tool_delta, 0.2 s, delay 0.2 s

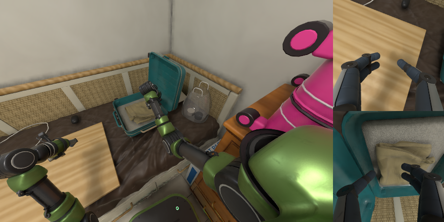R -101 577 662, -20 95 25, -82 -2 -57, 56, tips 0 -37 146, 12 36 146, -12 36 147. L -506 526 267, -43 82 37, 65 -1 76, 38, tips 0 28 145, 12 -27 147, -12 -27 146. Base. Head -24 44. Camera 725, 0 70 72, 100 0 0

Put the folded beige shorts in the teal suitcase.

R509489568494504500499t500500500i500500500m500500500 L500500500500500500499t500500500i500501500m500500500 B500500500
